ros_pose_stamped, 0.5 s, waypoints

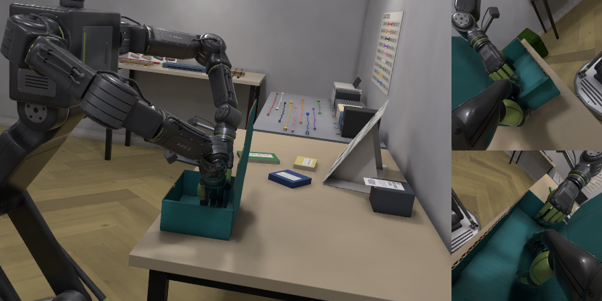R 449 -42 777, 0 0 -100, -13 99 0, 50, tips 15 15 124, 21 80 125, 4 80 125, -12 83 122, -28 85 109. L 416 118 792, 0 0 -100, -12 99 0, 4, tips 15 -42 122, 21 -61 124, 4 -61 124, -12 -61 121, -28 -61 109. Base. Camera 764 -1268 1293, -22 94 -26, 96 25 11
right_pose: {position: {x: 0.4492, y: -0.0418, z: 0.7770}, orientation: {x: -0.063, y: 0.998, z: -0.001, w: 0.002}}
right_gripper: {position: 0.0496}
right_thumb: {thumb_x: 0.0148, thumb_y: 0.0154, thumb_z: 0.1241}
right_index: {index_x: 0.0210, index_y: 0.0799, index_z: 0.1248}
right_middle: {middle_x: 0.0043, middle_y: 0.0799, middle_z: 0.1247}
right_ring: {ring_x: -0.0122, ring_y: 0.0833, ring_z: 0.1215}
right_little: {little_x: -0.0278, little_y: 0.0855, little_z: 0.1090}
left_pose: {position: {x: 0.4161, y: 0.1183, z: 0.7917}, orientation: {x: -0.058, y: 0.998, z: 0.002, w: 0.000}}
left_gripper: {position: 0.0035}
left_thumb: {thumb_x: 0.0154, thumb_y: -0.0425, thumb_z: 0.1224}
left_index: {index_x: 0.0211, index_y: -0.0608, index_z: 0.1240}
left_middle: {middle_x: 0.0035, middle_y: -0.0612, middle_z: 0.1236}
left_ring: {ring_x: -0.0124, ring_y: -0.0614, ring_z: 0.1209}
left_little: {little_x: -0.0276, little_y: -0.0612, little_z: 0.1094}
base: {forward: 0.0000, left: 0.0000, turn_left: 0.000}

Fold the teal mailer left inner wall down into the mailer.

right_pose: {position: {x: 0.4468, y: -0.0456, z: 0.7660}, orientation: {x: -0.065, y: 0.998, z: -0.006, w: -0.001}}
right_gripper: {position: 0.0551}
right_thumb: {thumb_x: 0.0146, thumb_y: 0.0116, thumb_z: 0.1245}
right_index: {index_x: 0.0209, index_y: 0.0817, index_z: 0.1252}
right_middle: {middle_x: 0.0043, middle_y: 0.0825, middle_z: 0.1256}
right_ring: {ring_x: -0.0122, ring_y: 0.0825, ring_z: 0.1214}
right_little: {little_x: -0.0278, little_y: 0.0857, little_z: 0.1090}
left_pose: {position: {x: 0.4170, y: 0.1178, z: 0.7919}, orientation: {x: -0.058, y: 0.998, z: 0.002, w: 0.000}}
left_gripper: {position: 0.0082}
left_thumb: {thumb_x: 0.0153, thumb_y: -0.0388, thumb_z: 0.1226}
left_index: {index_x: 0.0210, index_y: -0.0642, index_z: 0.1242}
left_middle: {middle_x: 0.0033, middle_y: -0.0645, middle_z: 0.1238}
left_ring: {ring_x: -0.0126, ring_y: -0.0654, ring_z: 0.1208}
left_little: {little_x: -0.0278, little_y: -0.0653, little_z: 0.1091}
